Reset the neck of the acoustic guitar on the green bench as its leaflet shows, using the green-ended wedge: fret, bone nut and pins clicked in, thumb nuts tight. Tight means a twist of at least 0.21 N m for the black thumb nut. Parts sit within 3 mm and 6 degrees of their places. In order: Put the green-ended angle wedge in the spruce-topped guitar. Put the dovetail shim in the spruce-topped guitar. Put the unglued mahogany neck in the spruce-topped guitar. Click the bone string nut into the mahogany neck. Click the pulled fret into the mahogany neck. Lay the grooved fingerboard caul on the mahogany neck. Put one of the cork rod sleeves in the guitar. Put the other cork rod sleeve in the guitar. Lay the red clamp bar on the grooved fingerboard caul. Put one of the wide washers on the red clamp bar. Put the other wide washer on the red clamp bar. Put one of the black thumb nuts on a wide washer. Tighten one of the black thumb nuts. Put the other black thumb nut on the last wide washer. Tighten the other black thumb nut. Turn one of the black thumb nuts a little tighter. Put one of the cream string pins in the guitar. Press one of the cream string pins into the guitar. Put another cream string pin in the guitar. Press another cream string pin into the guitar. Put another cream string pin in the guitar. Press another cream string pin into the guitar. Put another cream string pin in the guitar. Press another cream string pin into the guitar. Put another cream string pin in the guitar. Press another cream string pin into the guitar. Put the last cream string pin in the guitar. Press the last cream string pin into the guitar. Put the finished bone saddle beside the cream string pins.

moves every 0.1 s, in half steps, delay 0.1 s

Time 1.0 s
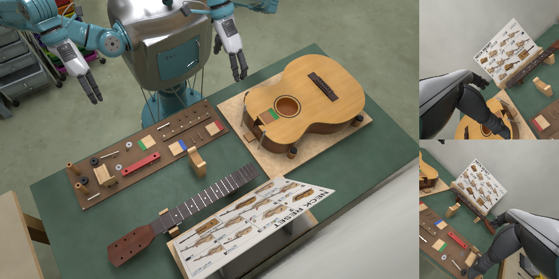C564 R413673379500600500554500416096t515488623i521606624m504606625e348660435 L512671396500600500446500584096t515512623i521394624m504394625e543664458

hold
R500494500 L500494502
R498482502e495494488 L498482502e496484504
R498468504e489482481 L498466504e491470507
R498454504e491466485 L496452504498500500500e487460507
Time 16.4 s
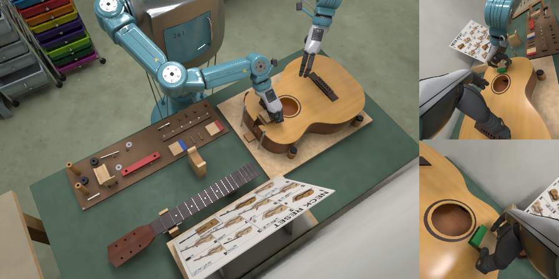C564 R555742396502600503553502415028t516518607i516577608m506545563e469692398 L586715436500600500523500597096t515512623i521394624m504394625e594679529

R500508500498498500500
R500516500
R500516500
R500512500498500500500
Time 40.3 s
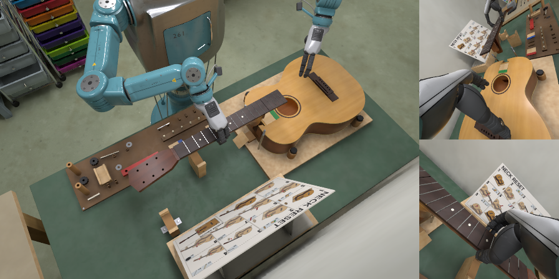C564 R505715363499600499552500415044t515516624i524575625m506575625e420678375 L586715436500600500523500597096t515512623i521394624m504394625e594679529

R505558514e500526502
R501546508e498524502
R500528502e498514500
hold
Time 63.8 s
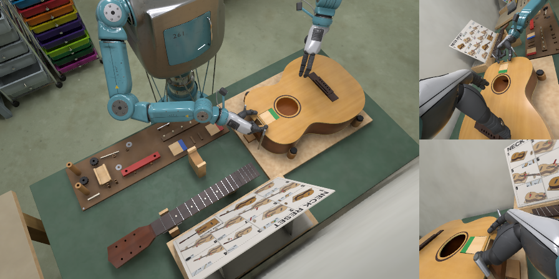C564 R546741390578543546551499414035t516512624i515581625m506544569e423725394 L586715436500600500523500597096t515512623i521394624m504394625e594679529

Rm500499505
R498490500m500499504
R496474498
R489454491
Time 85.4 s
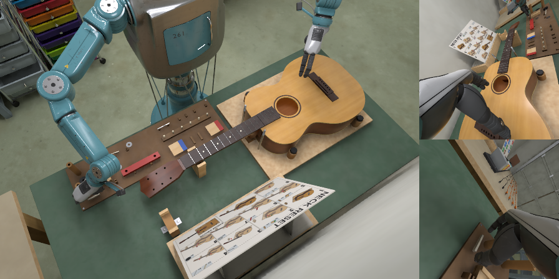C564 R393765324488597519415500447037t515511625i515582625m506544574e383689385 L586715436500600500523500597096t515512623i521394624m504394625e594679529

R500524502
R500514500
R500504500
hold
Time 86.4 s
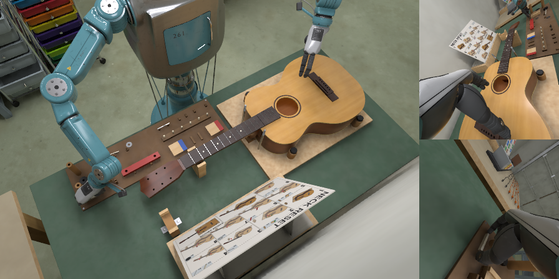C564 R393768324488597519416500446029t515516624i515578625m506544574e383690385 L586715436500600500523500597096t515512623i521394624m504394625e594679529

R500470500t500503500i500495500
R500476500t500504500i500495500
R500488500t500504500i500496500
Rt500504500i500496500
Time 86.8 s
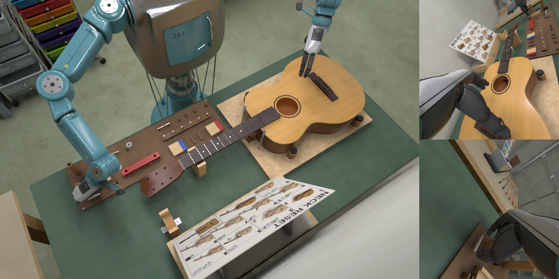C564 R393763324488598519416500446023t515520625i515572625m506544574e382688385 L586715436500600500523500597096t515512623i521394624m504394625e594679529

Rt500504500i500496500
Rt500505500i500496500
Rt500505500i500496500
Rt500505500i500495500
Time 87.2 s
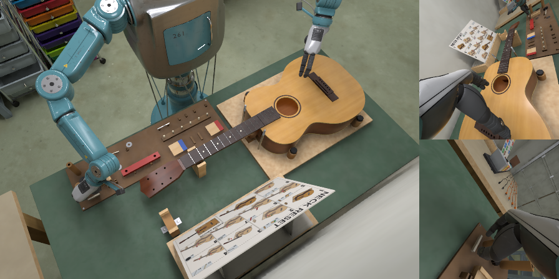C564 R393762324488597519416500446015t515525625i515568625m506544574e382688385 L586715436500600500523500597096t515512623i521394624m504394625e594679529

Rt500505500
Rt500505500i500495500
Rt500505500i500495500
Rt500505500i501495500
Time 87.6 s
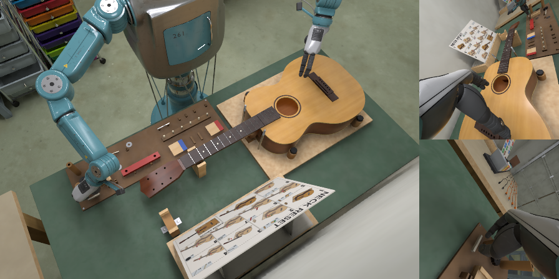C564 R393762324488597519416500446007t515531625i515563625m506544574e382688385 L586715436500600500523500597096t515512623i521394624m504394625e594679529

Rt500505500i501495500
Rt500505500i501495500
Rt499505500i500495500
Rt499505500i500495500
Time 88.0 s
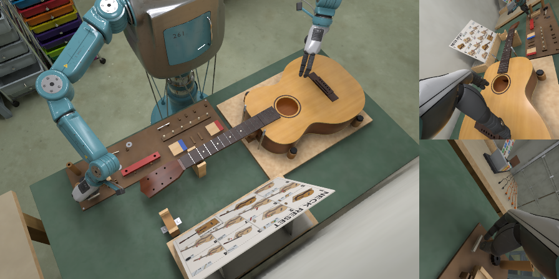C564 R393762324488597519416500446000t516537625i516557626m506544574e382688385 L586715436500600500523500597096t515512623i521394624m504394625e594679529

Rt500498500i500501500
R500508500502502500500t500491500i499509500
R500518500t500485500i499516500
R500524500t500482500i499519500
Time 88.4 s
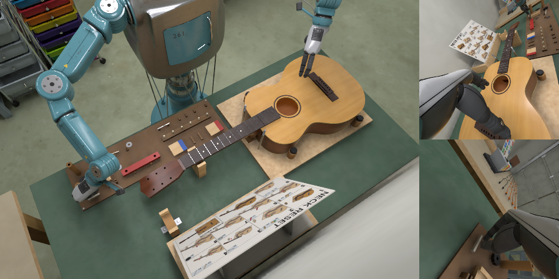C564 R393763324488597519415500447000t515536625i516556626m506544574e382688385 L586715436500600500523500597096t515512623i521394624m504394625e594679529

R500524500t500481500i499519500
R500518500t500485500i500514500
R502512500t500489500i500509500
hold
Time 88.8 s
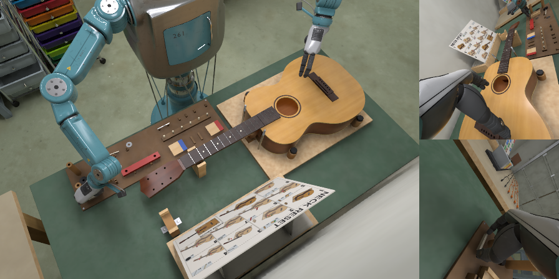C564 R393768324488597520415500447033t515514625i515580626m506544574e384690384 L586715436500600500523500597096t515512623i521394624m504394625e594679529

Rt500498500
hold
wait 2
Rt500505500i500496500
hold
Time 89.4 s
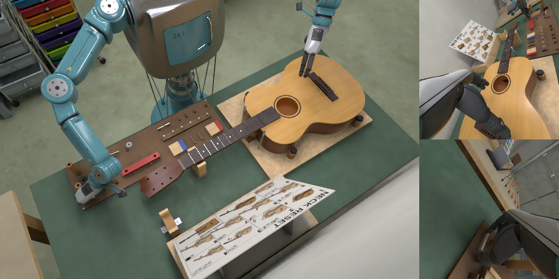C564 R393768324488597520415500447037t515511625i515582626m506544574e384690384 L586715436500600500523500597096t515512623i521394624m504394625e594679529

Ri500495500
Rt500504500i500495500
Rt500504500i500495500
Ri500494500
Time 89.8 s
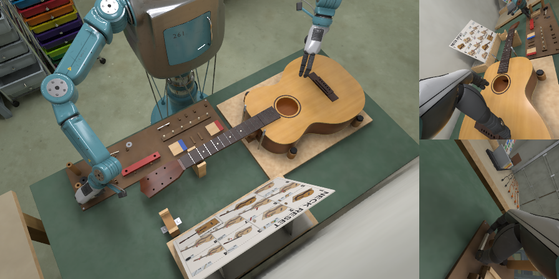C564 R393768324488597520415500447028t515517625i515576626m506544574e384690384 L586715436500600500523500597096t515512623i521394624m504394625e594679529

Rt500505500i500494500
Rt500502499i500497499
Rt501506499i501494499m500500498
Rt501510498i502490498m500500497
Rt501511498i501489498
Rt501512498i501488498m500500497
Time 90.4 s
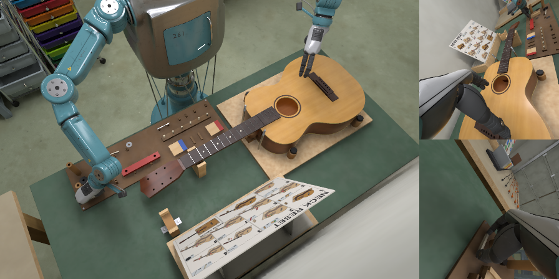C564 R393768324488597520415500447025t515518624i515574625m506544572e384690384 L586715436500600500523500597096t515512623i521394624m504394625e594679529

Rm500500497
Rm500500497
Rm500500497
hold
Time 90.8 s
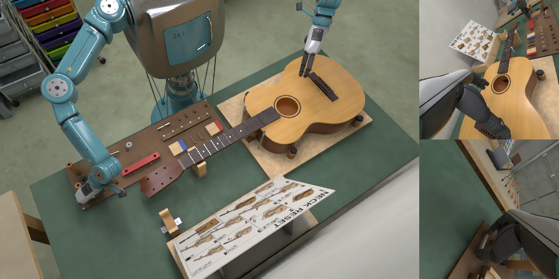C564 R393768324488597520415500447025t515519624i515574625m506544567e384690384 L586715436500600500523500597096t515512623i521394624m504394625e594679529

Rt500511498m500500497
hold
Rm500500497
R500496500
R498484500
R498474500t500509499i501490499m500501498
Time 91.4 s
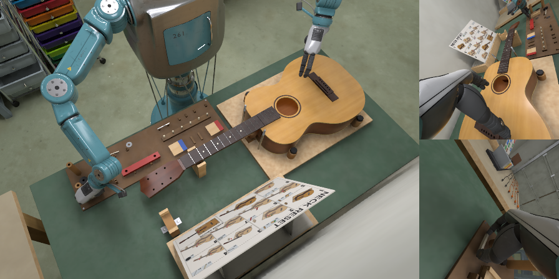C564 R393768324488597520415500447025t515519624i515574625m506544564e384690384 L586715436500600500523500597096t515512623i521394624m504394625e594679529

R500470500t501506499i501494499m500501499
R502476500t501505499i501495499m500501501
R500486500m500500503
hold
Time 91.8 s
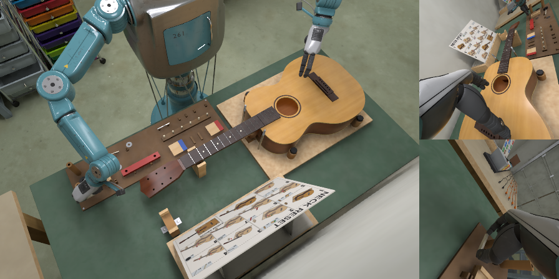C564 R393762324488597520415500447026t515518624i515574625m506545564e382688385 L586715436500600500523500597096t515512623i521394624m504394625e594679529

R500500500t500506499i500493499
Rt500507499i500492499
Rt500509499i501491499m500500499
Rt500510499i501490499m500500498
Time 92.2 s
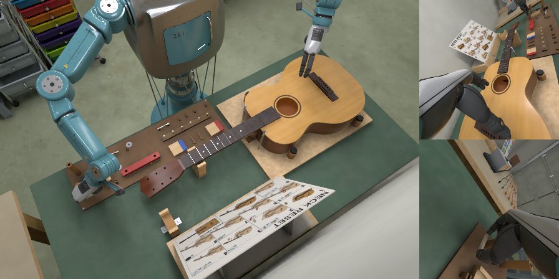C564 R393762324488597520415500447026t515518624i515574625m506545566e382688385 L586715436500600500523500597096t515512623i521394624m504394625e594679529

R500490500t500512499i501489498
R500468500i501489498m500500498
R502440500t501508499i501492499e486470503
R508416503500496500500t501505499i501495499m500500501
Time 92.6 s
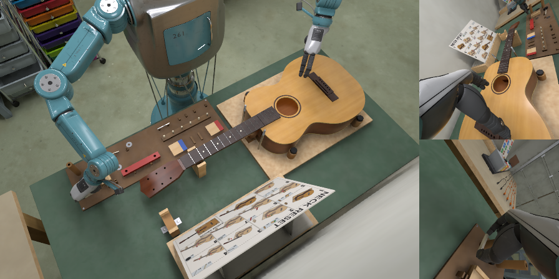C564 R393755324488597519415500447025t515518625i515573625m506545563e380685385 L586715436500600500523500597096t515512623i521394624m504394625e594679529

R527414508500484500500
R561434516502466500500t500506499i501494499m500500502
R588458526502452502500t500508499i501492499
R602472529502446502500t500509499m500500499
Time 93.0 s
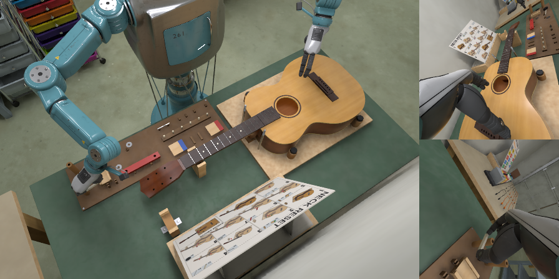C564 R405741327483597516429500429026t515518624i515574625m506545565e378680387 L586715436500600500523500597096t515512623i521394624m504394625e594679529

R606480532502444502500t501510499i501490499
R606482532502444502500t501511498i501489498e521492487
R606484532502444502500t501509499i501490498m500500499e525490486
R606488530502442502500t500506499i500494499e529494484
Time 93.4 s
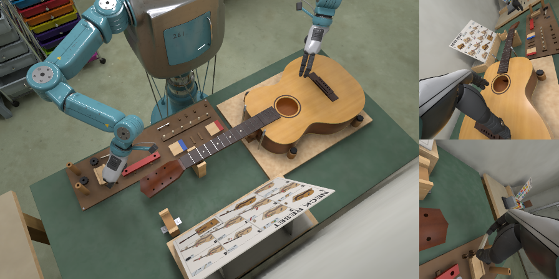C564 R427737334476597509464499407025t515518624i515573625m506545564e382679384 L586715436500600500523500597096t515512623i521394624m504394625e594679529

R606492532500442502500t500505499i500495499m500500501e531498484
R606494532500442500500m500500502
R606496534500442500500
R604498534500442502500t501507499i501494499m500500502
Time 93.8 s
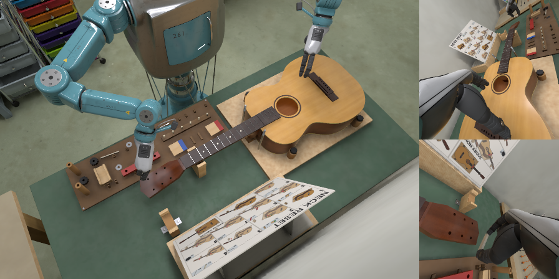C564 R450735340473596497506499400026t515518624i515574625m506545565e389679381 L586715436500600500523500597096t515512623i521394624m504394625e594679529

R604500532500444502500t501508499i501493499m500500501
R600498529500444500500t501509499i501492499m500500499e545494485
R584502526500452500500t501510499i501490499m500500498
R559510518500466500500t500511499i501489498
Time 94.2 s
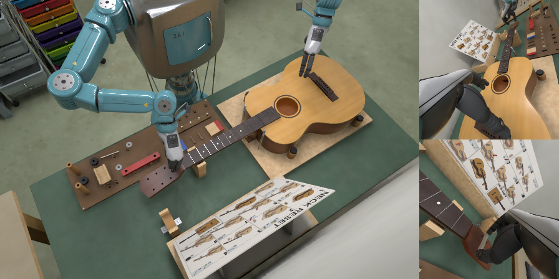C564 R470735345475596486544499410026t515518624i515574625m506545565e398679377 L586715436500600500523500597096t515512623i521394624m504394625e594679529

R533514510500480500500m500500498
R514508503t500508499i501492498
Rt500505499i500495499m500501500
R500500500m500500502
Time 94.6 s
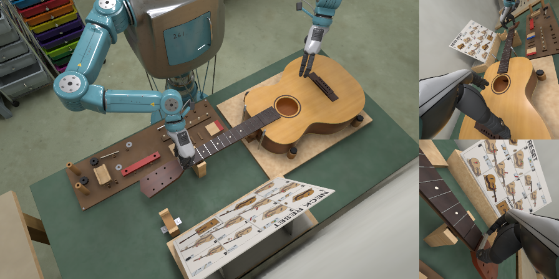C564 R475737347476596484552499415026t515518624i515573625m507545563e401680377 L586715436500600500523500597096t515512623i521394624m504394625e594679529

Rt501506499
Rt501508499i501494499m500499502
Rt501509499i502492499
Rt500510499i501491499m500500499
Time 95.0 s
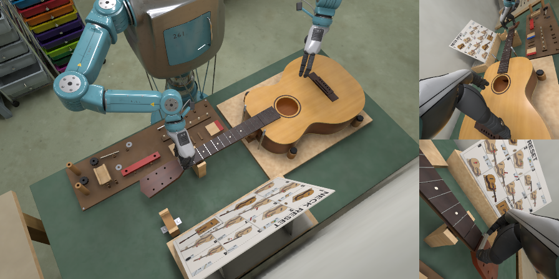C564 R475737347476596484552499415026t515518624i515574625m506544565e400680377 L586715436500600500523500597096t515512623i521394624m504394625e594679529

Rt500511499i501490499m500501498
Rt501511498i501489498
Rt501509498i501490498
R500502500t501505499i501495499
R500504500502500498500m500499501
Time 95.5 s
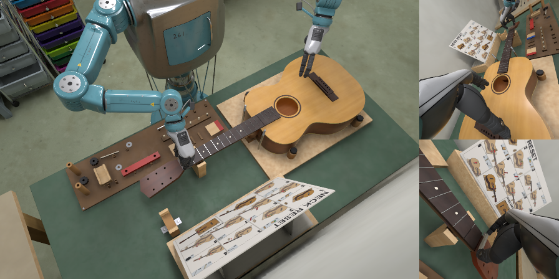C564 R475737347476596484552499415026t515518624i515573625m506545564e400680377 L586715436500600500523500597096t515512623i521394624m504394625e594679529

R500506500i501495499m500499502
R500508498502500496500t500507499i501493499
R502508498t500508499i501492499
R500508500t500510499i500491499m500500499
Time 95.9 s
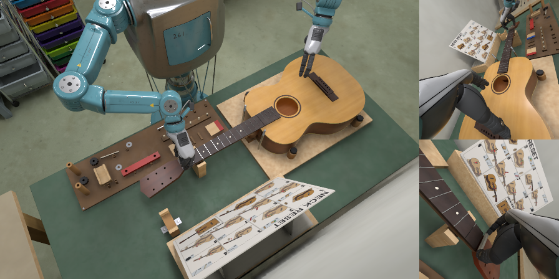C564 R475738346478597486552499415026t515518624i516574625m507544565e400681377 L586715436500600500523500597096t515512623i521394624m504394625e594679529

R500508500i501490499m500501498
R500508500t501511499i501489498
R500506500t501509499i501490498
Rt500506499i500494499
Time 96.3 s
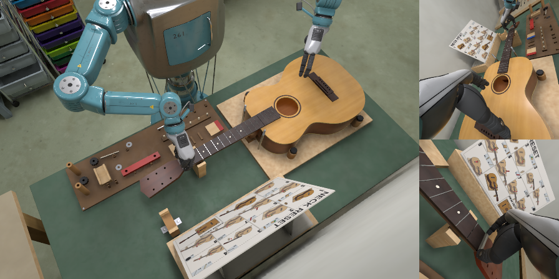C564 R475740346478597486552499415026t515518624i515573626m506545564e400681377 L586715436500600500523500597096t515512623i521394624m504394625e594679529

Rt500505499i500495499m500499501
Rm500499502
hold
R500502500t501507499i501493499
R500506500t500509499i501492499
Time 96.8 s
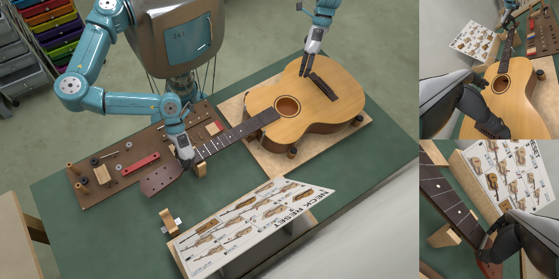C564 R475740347478597486552499415026t515518624i515574625m507544565e400681377 L586715436500600500523500597096t515512623i521394624m504394625e594679529

R500508500i501491499m500500499
R500508500t500511499i501490499m500501498
R500510500t501512499i501489498
R500512500
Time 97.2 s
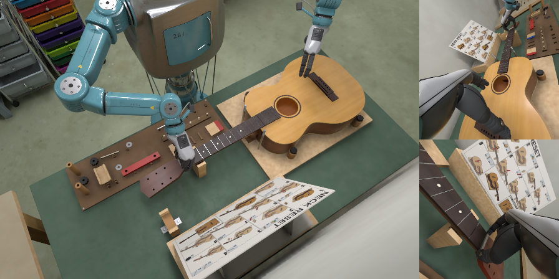C564 R475741346478597486552499415026t514518624i515573626m507545564e400682377 L586715436500600500523500597096t515512623i521394624m504394625e594679529

R498514500m500500499
R498512500t502511498
hold
hold
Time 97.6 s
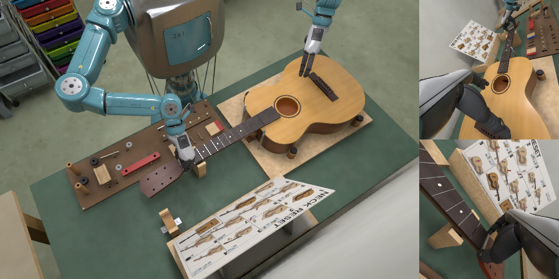C564 R475742346479597485552499415026t514518624i514573625m507545563e400682377 L586715436500600500523500597096t515512623i521394624m504394625e594679529

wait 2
R498506500
R498500500
R498496500
R498494500
hold
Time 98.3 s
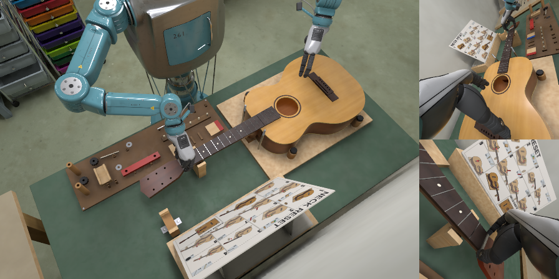C564 R475741346478597486552499415026t515518624i515573625m507545563e400682377 L586715436500600500523500597096t515512623i521394624m504394625e594679529

R500496502
Rt501510499i502491499
R500500500t500507499i501495499
Rt500505500m500500502
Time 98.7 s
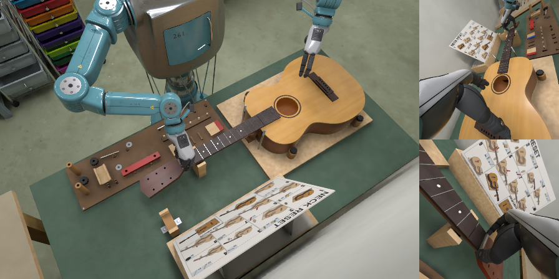C564 R475740347478597486552499415026t515518624i515573625m507545563e400682377 L586715436500600500523500597096t515512623i521394624m504394625e594679529

Ri500495499m500499503
Rt500506499i500494499
Rt501508499i501493499
Rt501509499i501492499m500500499
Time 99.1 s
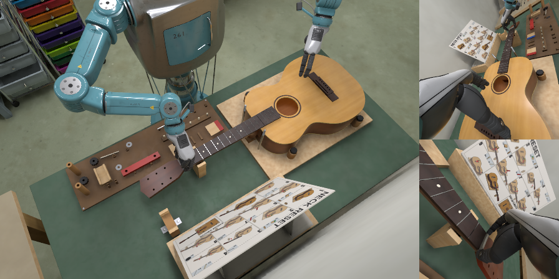C564 R475741346478597486552499415026t515518624i515574625m507544566e400682377 L586715436500600500523500597096t515512623i521394624m504394625e594679529

R500504500t500510499i501490499m500501498
R500506500t500511498i501489498
R500508500m500501498
R500510500t501508499i501492499
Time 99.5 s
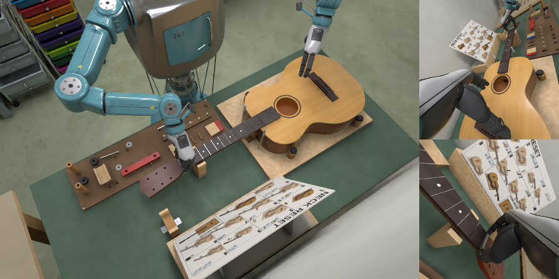C564 R475741346478597486552499415026t515518624i515573625m507545564e400682377 L586715436500600500523500597096t515512623i521394624m504394625e594679529

R500512500t501509499i501491499
R500514500t501510499i501490499
Rt502511498i502489498
hold
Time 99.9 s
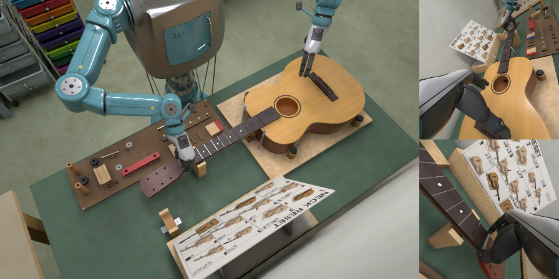C564 R475742346479597485552499415026t514518624i515573625m507545563e400683377 L586715437500600500523500597096t515512623i521394624m504394625e594679529

R498510500
Ri501490498
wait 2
R498504500
R498500500
R498496500
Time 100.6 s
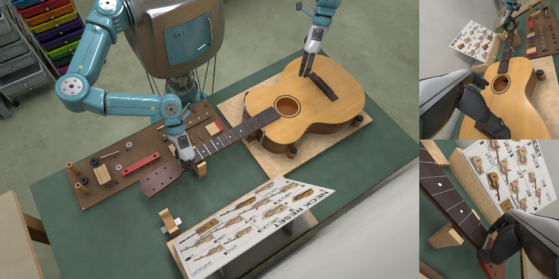C564 R475742346478597486552499415026t514518624i515573625m507545563e400683377 L586715436500600500523500597096t515512623i521394624m504394625e594679529

R500494500
R500494500
hold
hold
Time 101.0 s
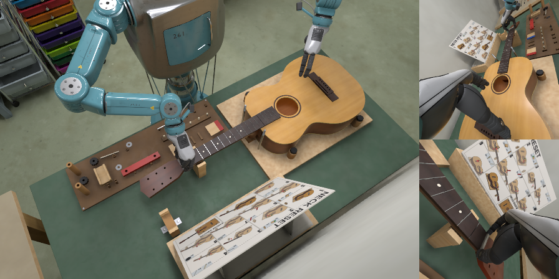C564 R475741347478597486552499415026t515518624i515573625m507545563e400682377 L586715436500600500523500597096t515512623i521394624m504394625e594679529

hold
hold
R500504500
R500508500
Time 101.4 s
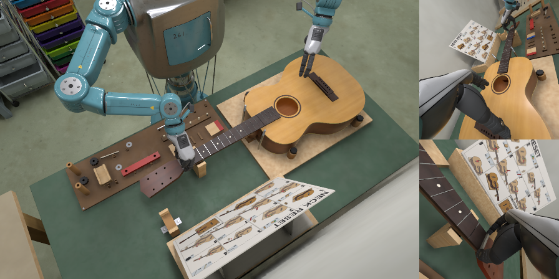C564 R475741346478597486552499415026t515518624i515573625m507545563e400682377 L586715436500600500523500597096t515512623i521394624m504394625e594679529

R500510500
R500510500
R500512500
R500512500
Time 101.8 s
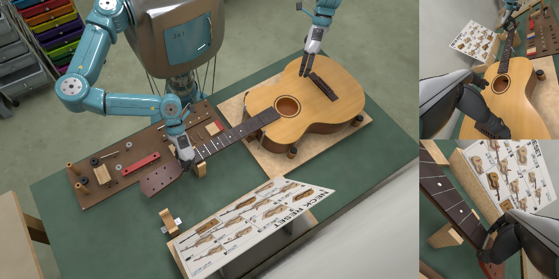C564 R475742346478597485552499415026t515518624i515573625m507545563e400683377 L586715436500600500523500597096t515512623i521394624m504394625e594679529

R498512500
R498512500
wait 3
R498506500
R498500500
R498496500
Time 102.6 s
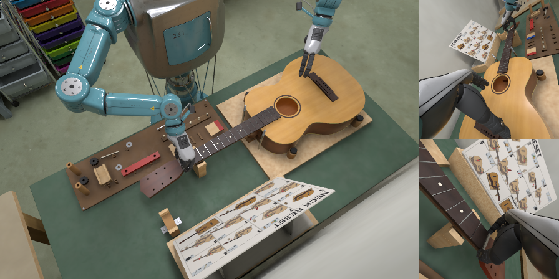C564 R475742346478597486552499415026t515518624i515573625m507545563e400683377 L586715436500600500523500597096t515512623i521394624m504394625e594679529

R500492500e498490500
Re500490500
hold
hold
